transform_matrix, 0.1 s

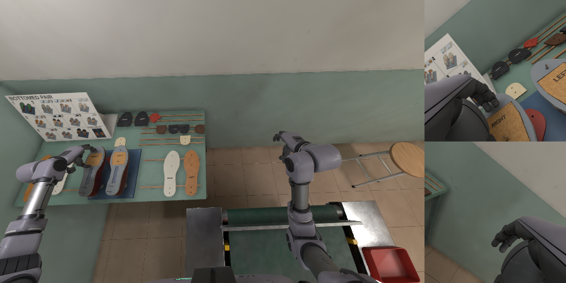R 430 -310 1057, 0 0 -100, 100 0 0, 71, tips 15 4 125, 24 89 125, 5 89 125, -11 40 66, -27 38 59. L 456 625 934, 2 -1 -100, -100 0 -2, 66, tips 15 -5 124, 24 -87 125, 5 -87 125, -11 -40 66, -27 -37 59. Base. Camera 218 -2 1652, 39 -2 -92, -4 -100 0
right matrix: 0.001 1.000 0.000 0.430 1.000 -0.001 0.003 -0.310 0.003 0.000 -1.000 1.057; gripper: 0.071; thumb: 0.015 0.004 0.125; index: 0.024 0.089 0.125; middle: 0.005 0.089 0.125; ring: -0.011 0.040 0.066; little: -0.027 0.038 0.059
left matrix: -0.004 -1.000 0.018 0.456 -1.000 0.003 -0.008 0.625 0.008 -0.018 -1.000 0.934; gripper: 0.066; thumb: 0.015 -0.005 0.124; index: 0.024 -0.087 0.125; middle: 0.005 -0.087 0.125; ring: -0.011 -0.040 0.066; little: -0.027 -0.037 0.059
base: 0.000 0.000 0.000

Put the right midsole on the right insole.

right thumb: 0.015 0.003 0.125; index: 0.025 0.089 0.125; middle: 0.005 0.090 0.125
left matrix: -0.004 -1.000 0.019 0.456 -1.000 0.004 -0.009 0.625 0.009 -0.019 -1.000 0.959; gripper: 0.065; thumb: 0.015 -0.007 0.124; middle: 0.005 -0.086 0.125; ring: -0.012 -0.040 0.066
